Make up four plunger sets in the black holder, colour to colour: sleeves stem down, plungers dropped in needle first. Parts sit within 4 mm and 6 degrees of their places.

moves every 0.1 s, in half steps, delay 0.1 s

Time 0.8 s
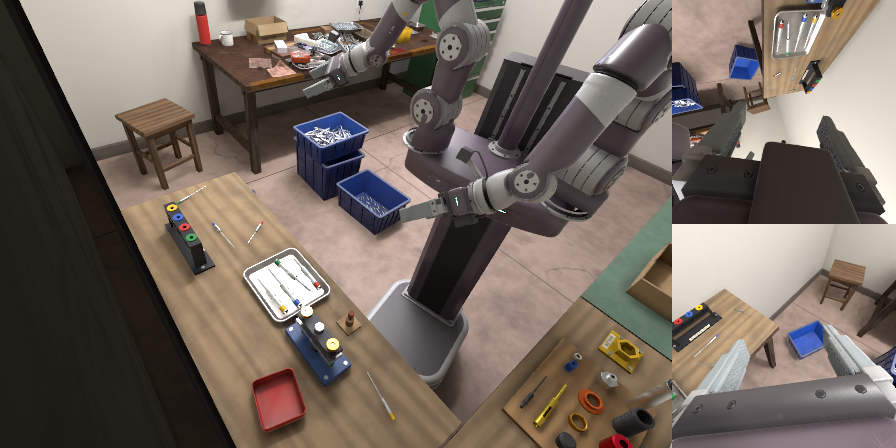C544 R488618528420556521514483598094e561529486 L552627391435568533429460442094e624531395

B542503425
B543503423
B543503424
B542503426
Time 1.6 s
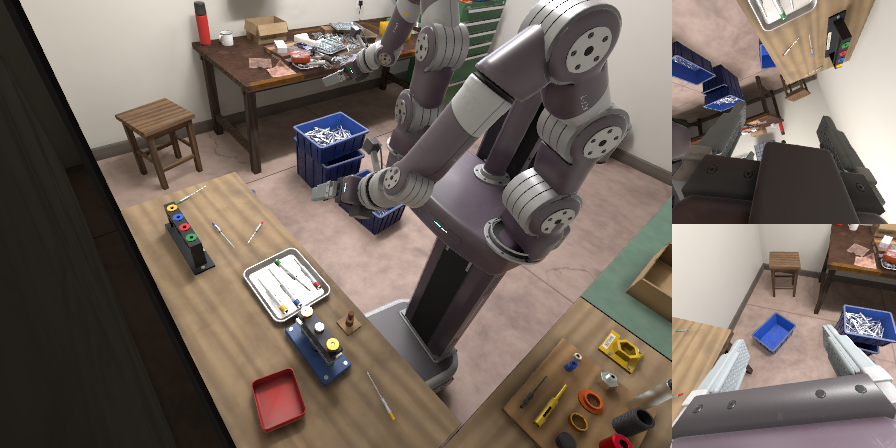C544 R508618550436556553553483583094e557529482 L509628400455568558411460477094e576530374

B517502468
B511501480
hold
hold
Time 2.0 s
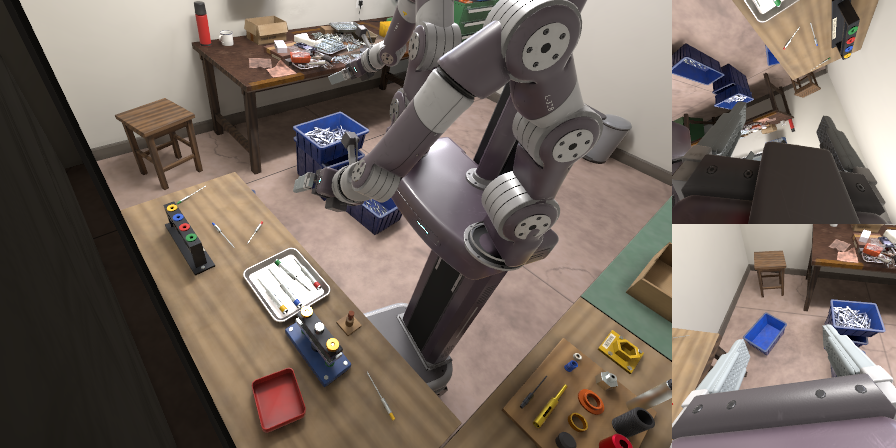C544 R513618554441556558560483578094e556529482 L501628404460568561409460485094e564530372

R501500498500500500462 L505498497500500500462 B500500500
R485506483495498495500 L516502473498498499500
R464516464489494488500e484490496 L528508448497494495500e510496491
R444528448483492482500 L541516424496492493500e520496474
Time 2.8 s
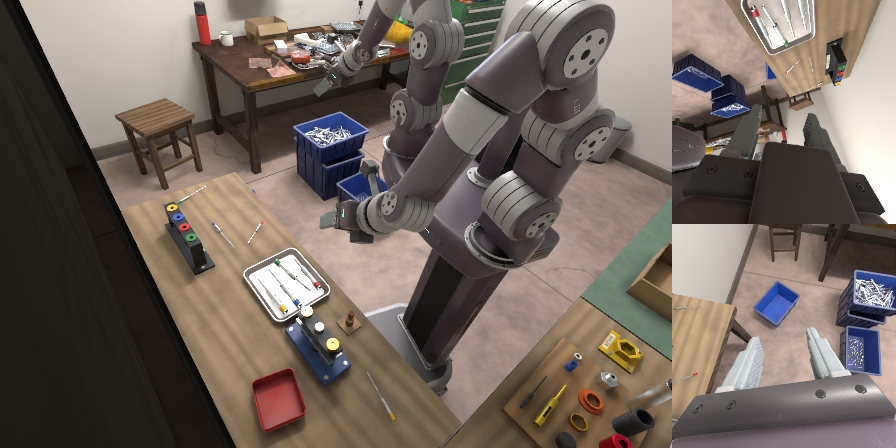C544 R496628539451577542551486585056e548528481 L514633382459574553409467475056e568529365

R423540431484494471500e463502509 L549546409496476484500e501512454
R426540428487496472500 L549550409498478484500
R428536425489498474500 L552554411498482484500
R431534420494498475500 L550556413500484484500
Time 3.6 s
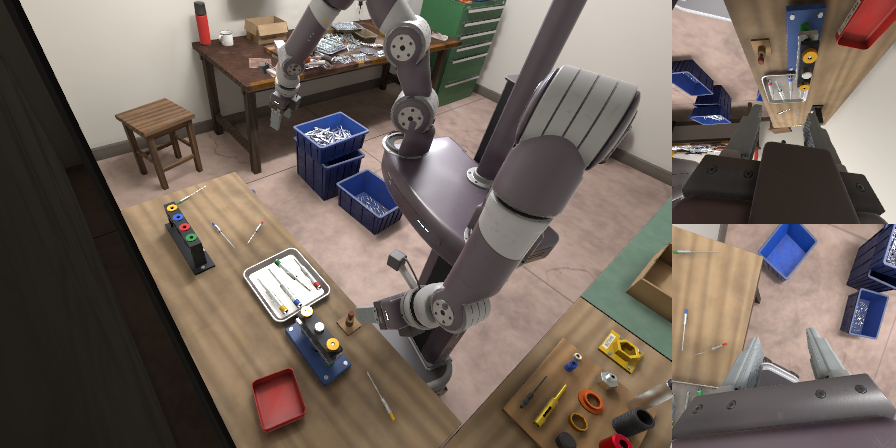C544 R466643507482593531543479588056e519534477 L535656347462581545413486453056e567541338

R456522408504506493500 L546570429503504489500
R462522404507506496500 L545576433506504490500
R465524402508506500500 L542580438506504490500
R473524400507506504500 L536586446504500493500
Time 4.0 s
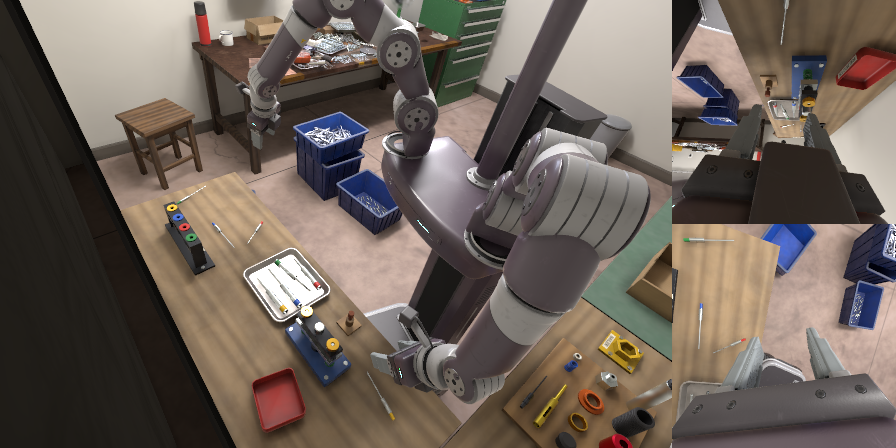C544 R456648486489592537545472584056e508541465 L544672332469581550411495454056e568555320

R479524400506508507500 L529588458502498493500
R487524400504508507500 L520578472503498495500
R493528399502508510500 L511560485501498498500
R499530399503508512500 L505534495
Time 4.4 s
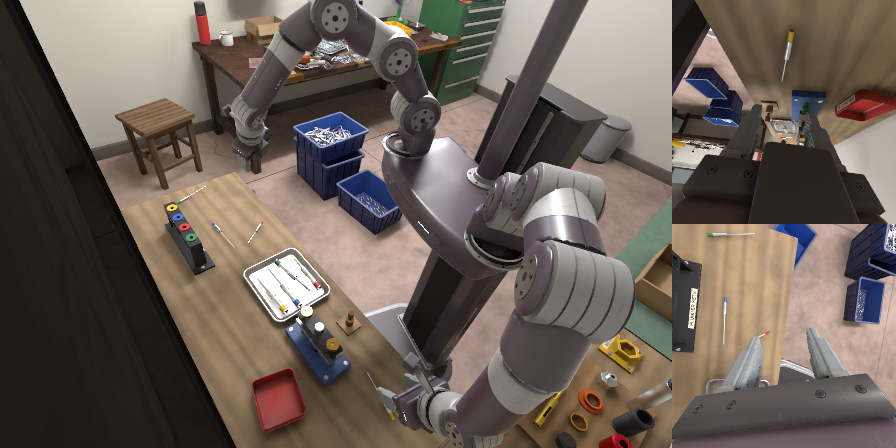C544 R452654464488590542552469580056e502548451 L549689324472580553412500453056e570573308

R504530400501508514500
R509532403500508515500
R514536402498510515500
R521538402498510515500
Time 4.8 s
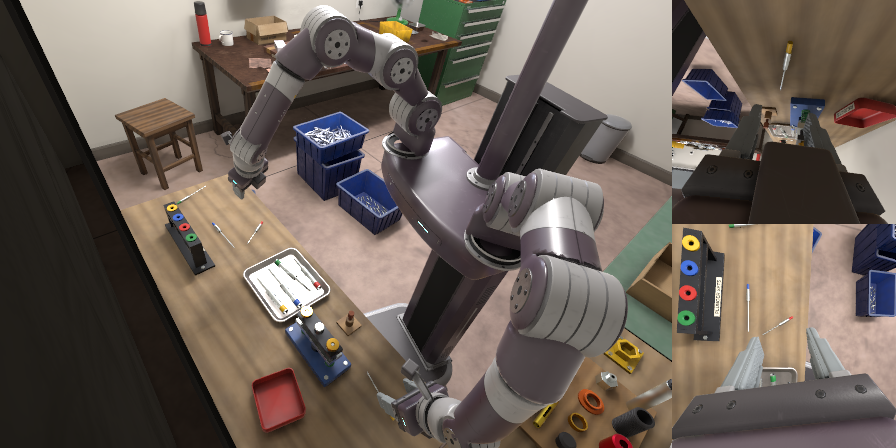C544 R453661442482587545560473576056e502555436 L549692323472581552412500453056e570577306

R526540405496508516500
R530544408494508516500
R533546409492508516500
R536550415492508516500
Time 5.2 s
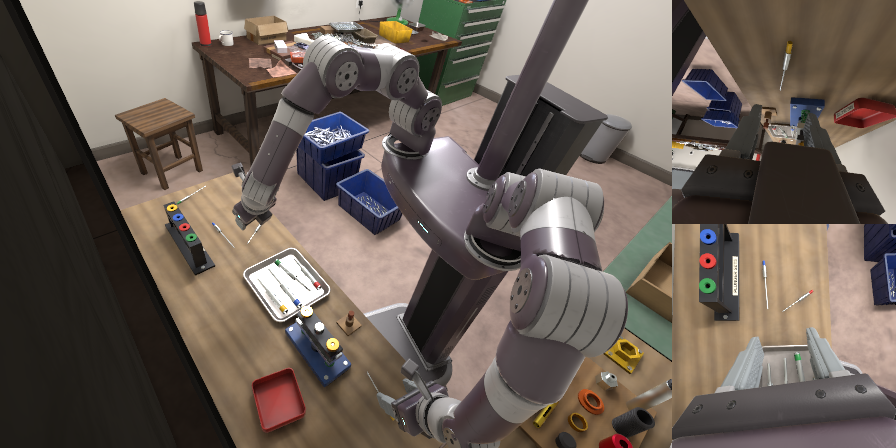C544 R459670420475586545567482572056e505564421 L549692323472581552412500453056e570577306

R539556418490508517500
R542562428489508515500
R542566438489508513500
R532562457490506509500
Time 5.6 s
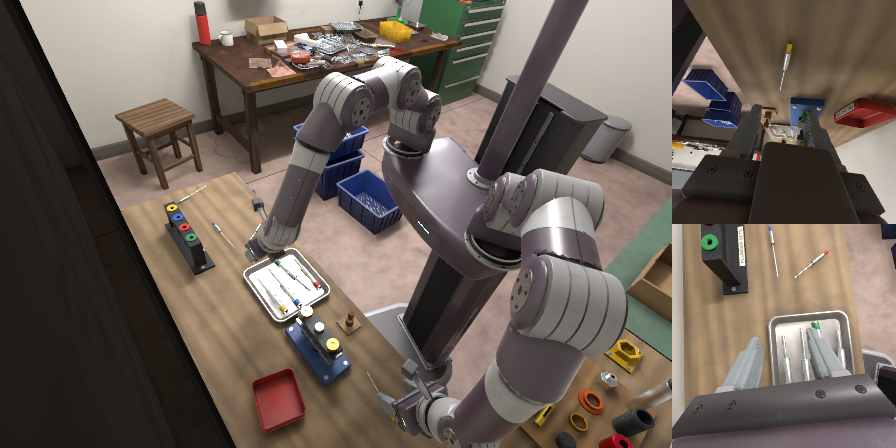C544 R467683403467584542573494568056e510574409 L549692323472581552412500453056e570577307

R521552476493504506500
R511530493
hold
hold
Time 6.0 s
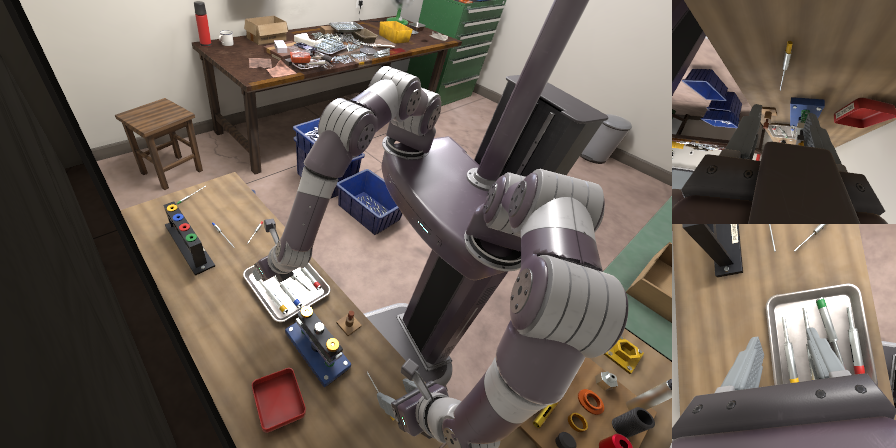C544 R471692398465584541575499566056e513584403 L549692323472581552412500453056e570577307

hold
R500498502498500500500
hold
L503496503
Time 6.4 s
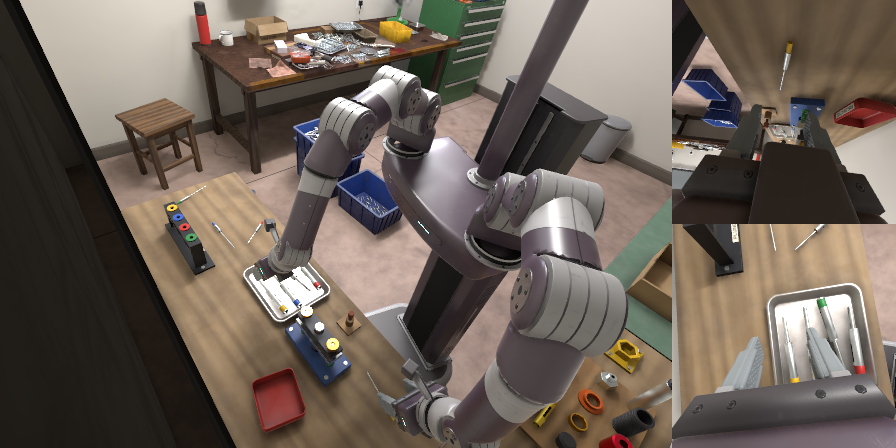C544 R471692398465585540575500566056e513584403 L549692323472581552412500453056e570577307

hold
L501498504
hold
hold
R500498502500500500466 L509520496500500500464
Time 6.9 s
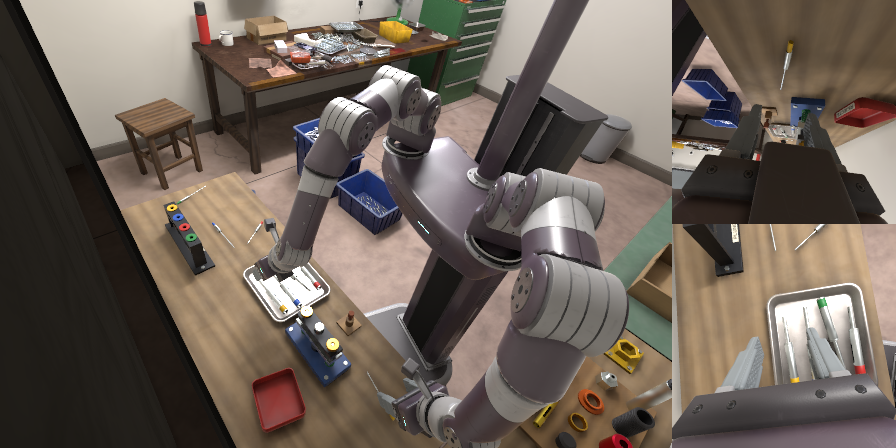C544 R471692398465585540575500566056e513583403 L549692324472581552412500453056e570577307

R502502501 L516544488
R506522499 L516562488
R507544494500498500500 L512572491
R508562492 L507572496
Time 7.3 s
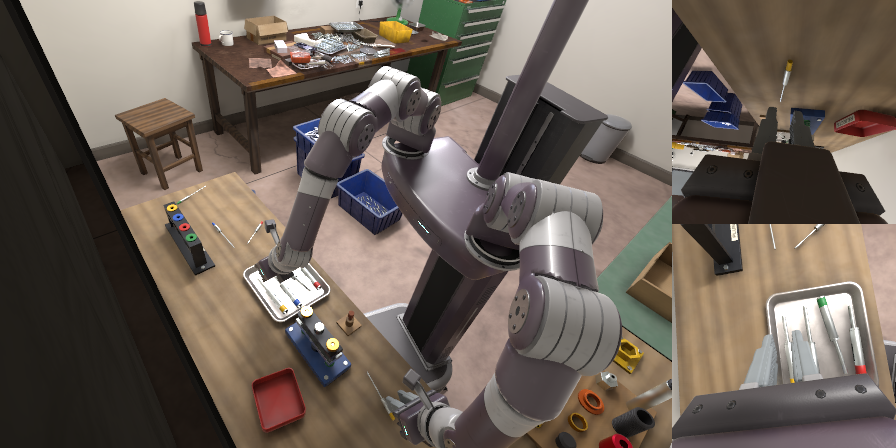C544 R471694398465585540575500566022e513585403 L551700322472580553412500453020e571585304

R510570491 L504566499
R509570496 L502550500
R506562499498498500500 L502532500498498499500
R504546499 L502514501
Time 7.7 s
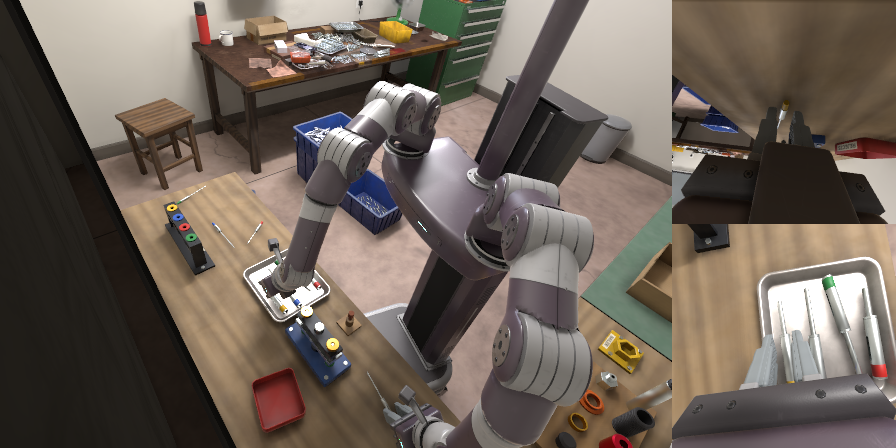C544 R473708396465585540575499566022e514599400 L552715321472580553412500453020e572599302

R502530501 L501504504498500500500
R502514501
hold
hold
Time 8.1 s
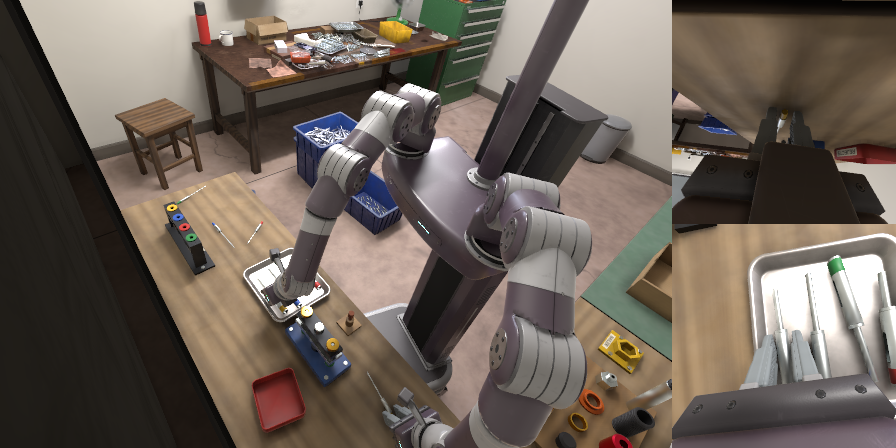C544 R474716395465585539574500567022e514607400 L553717321472581552412500453020e572601302

R500498502
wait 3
R500496502
hold
hold
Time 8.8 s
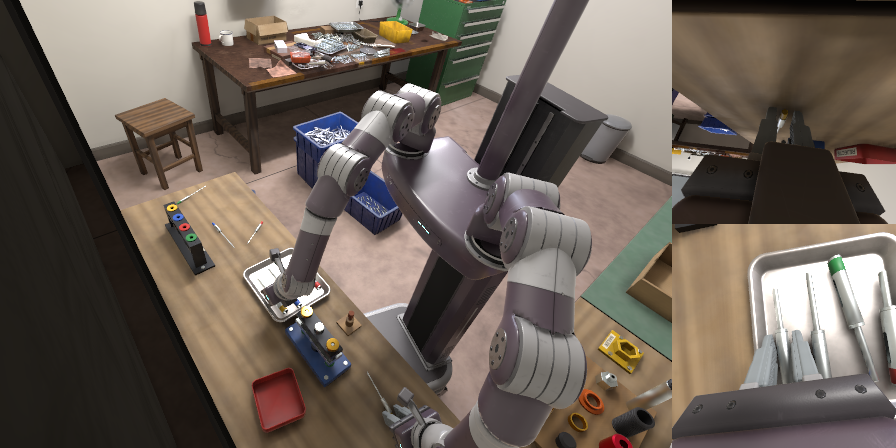C544 R473715395464585539574500567022e514606400 L553717321472581552412500453020e572601302

hold
R501498504500500500478 L500498502500500500480
hold
hold
hold
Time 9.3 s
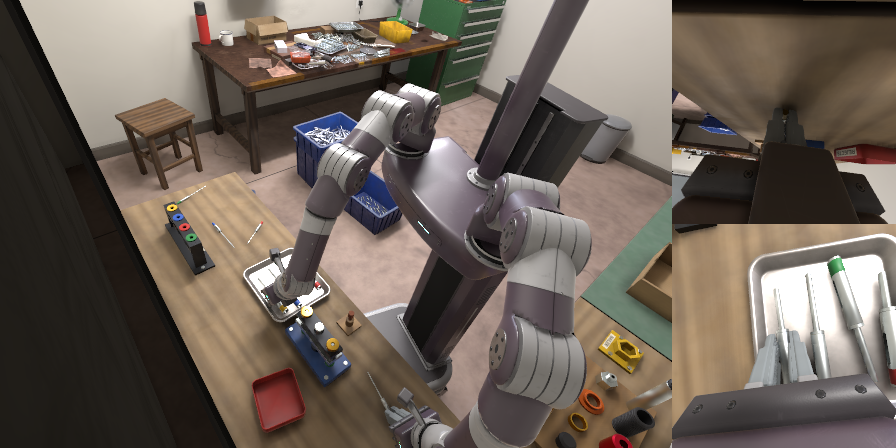C544 R473716396465585539574500567016e514606400 L552717320472581552412500453006e572601302

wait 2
R500478500495496495500 L501474504501496498500
R501456498487492491500 L500446506503492495500
R500442494478484485500 L495420512506484490500
R500438490468478481500 L490406517511476485500
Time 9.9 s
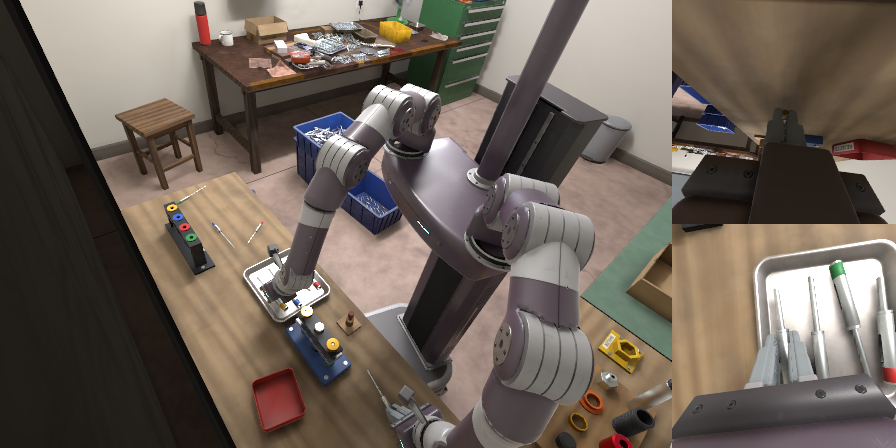C544 R473711395466588534572501569016e513600402 L552712321472581552413502450006e572596302

R499434486462474481500 L483398523516470482500
R498436484457470484500 L477398531517466479500
R496436483454470489500 L468400537519462477500
R493436481453470495500 L462404545521460476500
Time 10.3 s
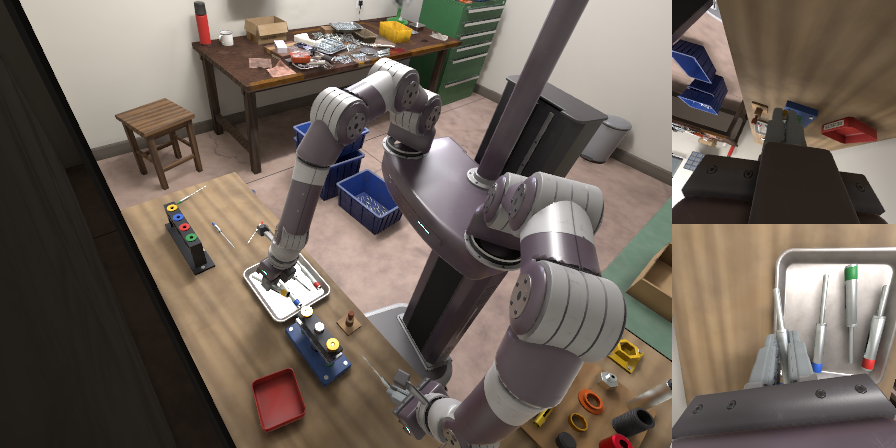C544 R473698391474597504558512580016e509579411 L549691325472580553427518434006e569576307

R493436479453472501500 L453412553521458476500
R492434477452472508500 L449418560521458476500
R488432476454474514500 L444428566521458476500
R486434477456476515500 L439436569521456476500
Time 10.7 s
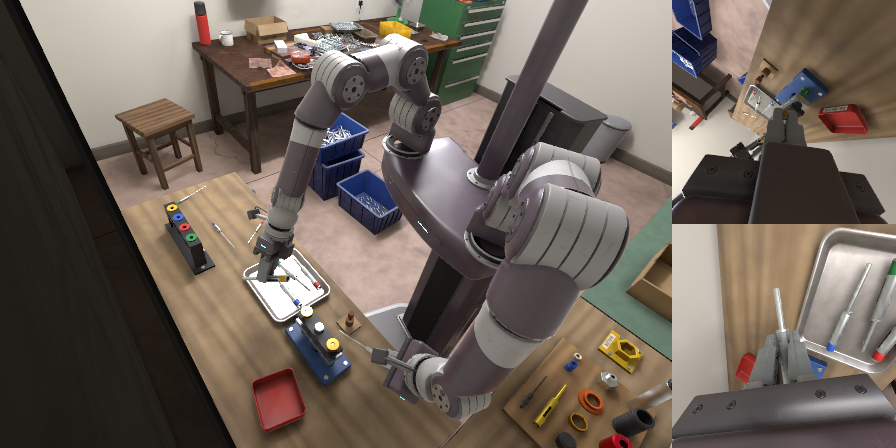C544 R472684386477591466540541582016e509569425 L539672335470578555456540420006e564559317

R486442479465482515500 L432446573521456476500
R488454484476488512500 L428454576521458476500
R492474492487496507500e496494507 L427466578521460476500e478484536
L427476578519462479500
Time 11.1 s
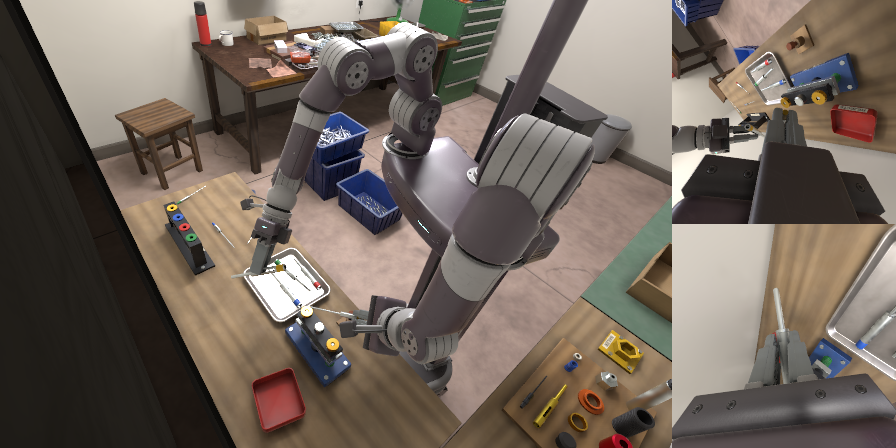C544 R469673382475577441524564573016e511567433 L525661350467576556491556418006e556549331

R502498500 L426486576516466482500
L432496573513472484500
L447504559510478489500
L461508543508484492500
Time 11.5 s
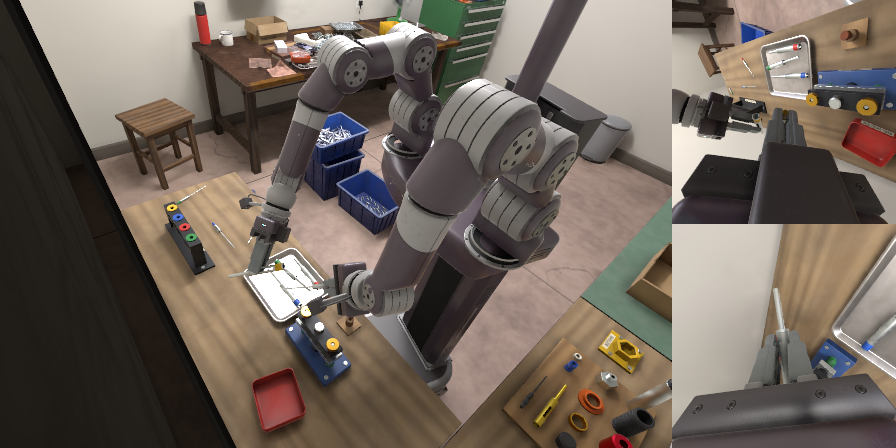C544 R468672381474575440524566572016e510566433 L510658366465575556520564426006e546548344

L479504522
hold
hold
L500500502
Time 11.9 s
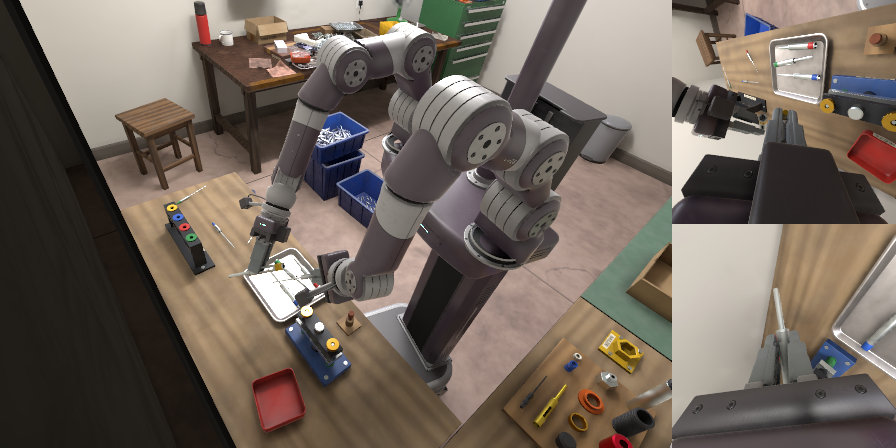C544 R468672381474575440524566572016e510566433 L504659371464575556527566430006e543549348

L500500502500498500500
hold
hold
hold
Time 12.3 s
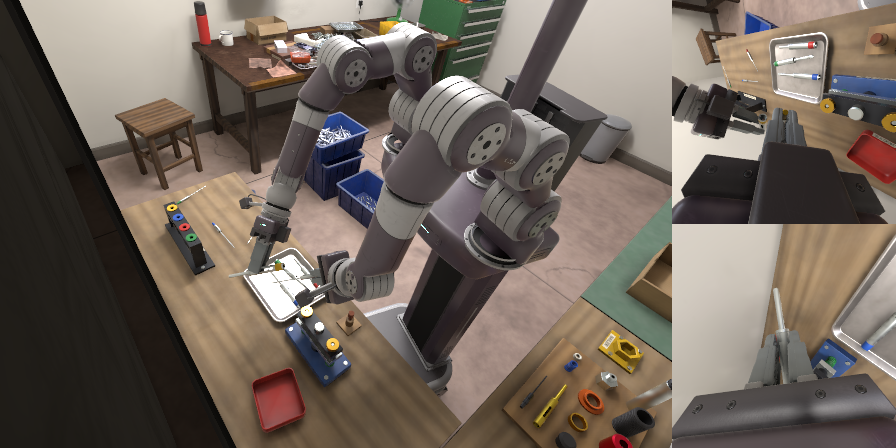C544 R468672381474575440524566572016e510566433 L504660371464574556528566430006e543550348

hold
hold
R504498501
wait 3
L523488509
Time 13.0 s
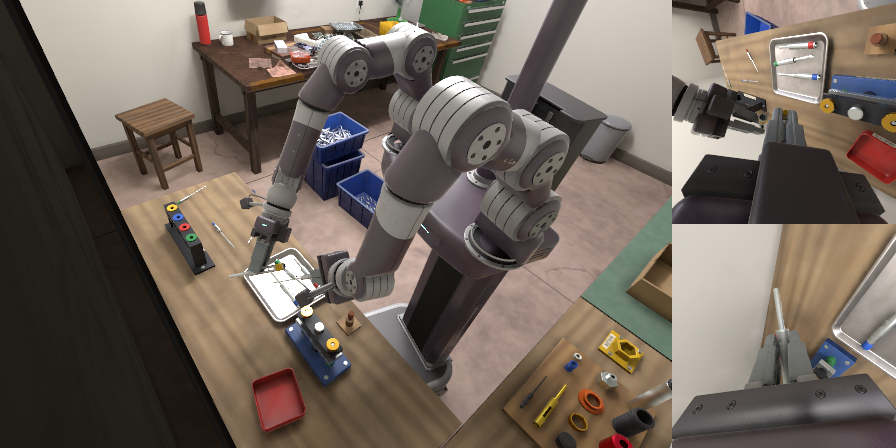C544 R469672381474575440524566572016e511566433 L504660371464574556528566430006e543550348

L543478516
L551474522500502498500
L543476524
L528484530
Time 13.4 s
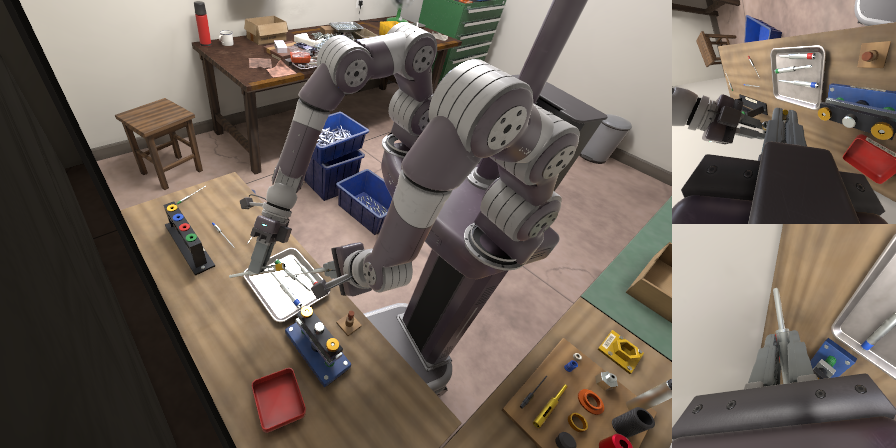C544 R469671381474575440524566572016e511566433 L512655374464575556528566430006e547545349

R500498500 L512490532
L498496525
L490500517
L484502510
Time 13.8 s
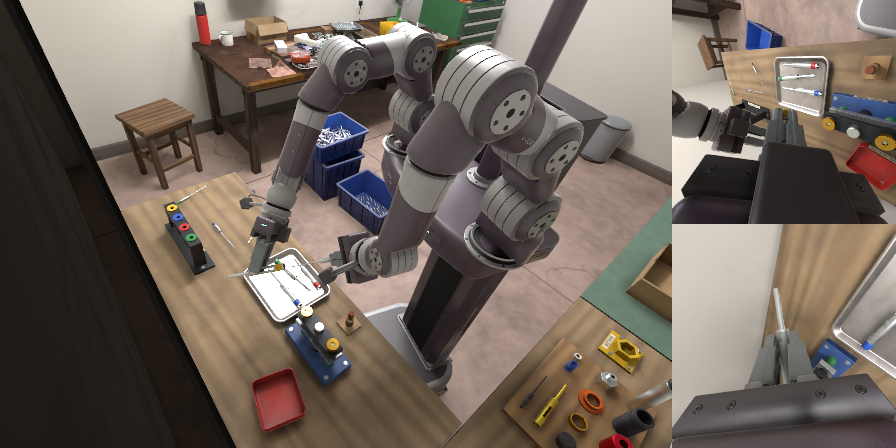C544 R469672381474575440524566572016e511566433 L514654380465575556528565430006e549543354

L483504504
L484506500
L482506500
L473508501
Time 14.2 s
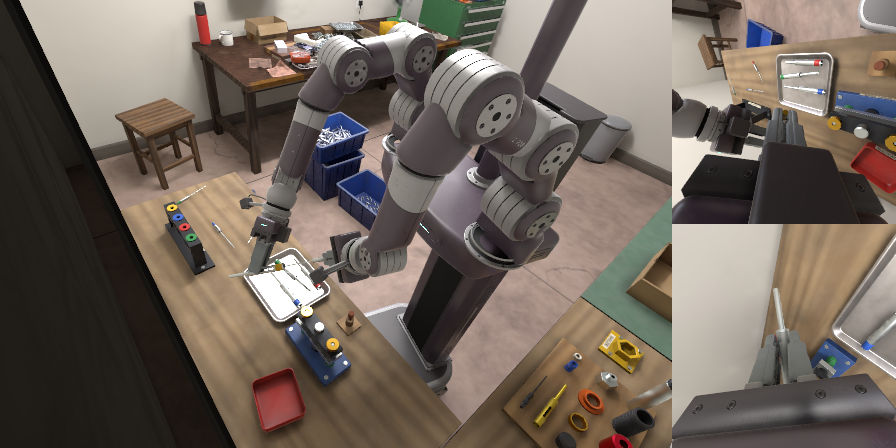C544 R469672381474575440524566572016e511566433 L510655381465575556528566430006e546544355

L463512501
L452518500
L448518499
L461512500
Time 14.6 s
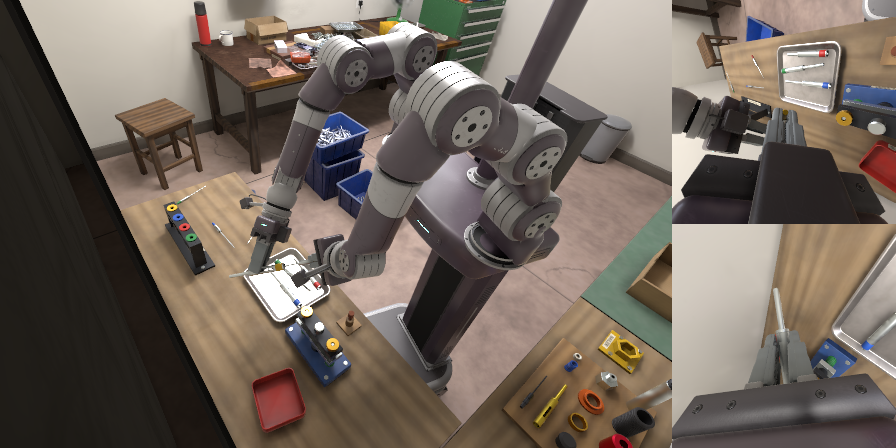C544 R469671381474575440524566572016e511566433 L501659381466575556528566430006e541548355

L477508500
L490502500
hold
hold
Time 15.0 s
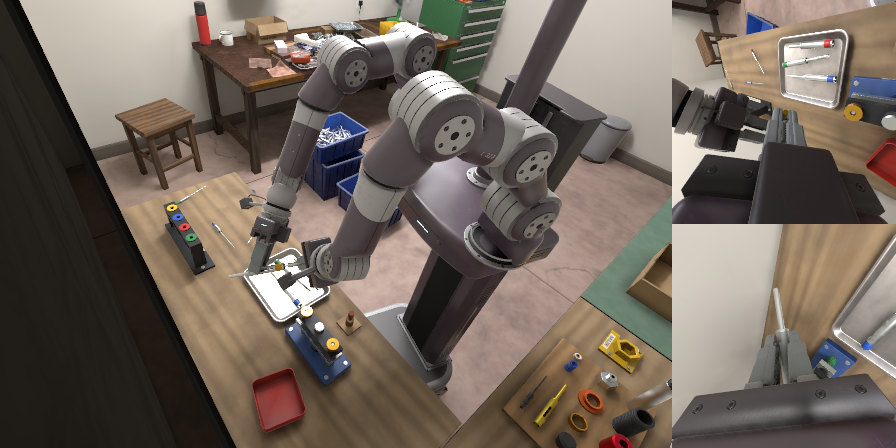C544 R469671381474575440524566572016e511566433 L496661380465575556528566430006e537551355

hold
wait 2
L500500500
L496500501
L494502500
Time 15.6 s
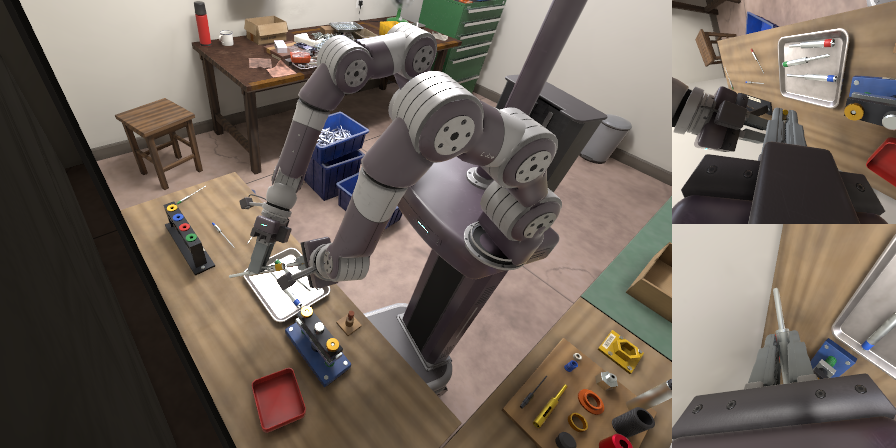C544 R469671381474575440524566572016e511566433 L495661380465575556528566430006e537552355

L494502500
L494502500
L492502502
L492502502
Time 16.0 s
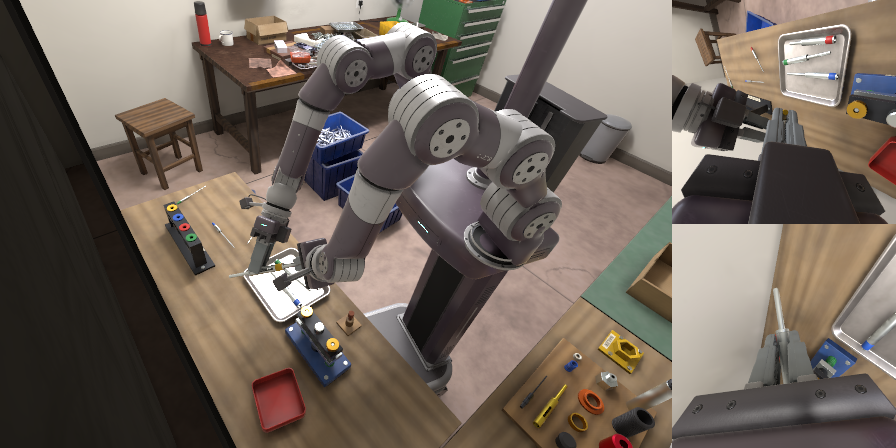C544 R469672381474575440524566572016e511566433 L494662380465575556528566430006e536553355

L492502500
L492502500
L492502500
L492502500
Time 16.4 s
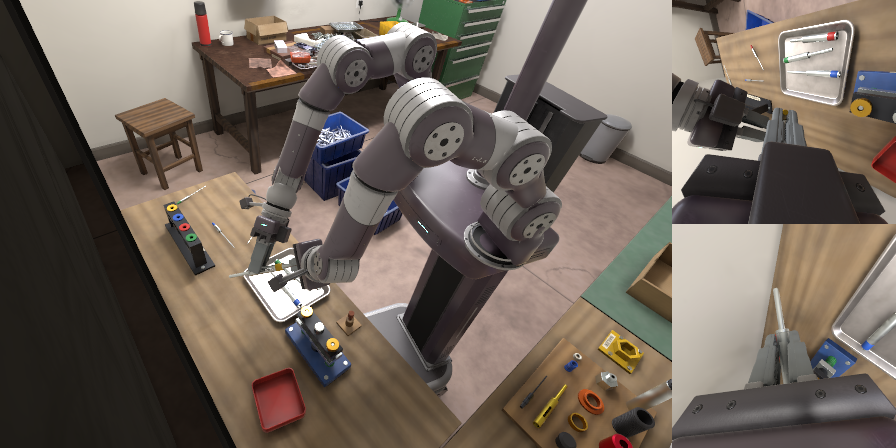C544 R469672381474575440524566572016e511566433 L491663380465575556528566430006e535554355

L492500500
L494500501
L494502501
L492502500
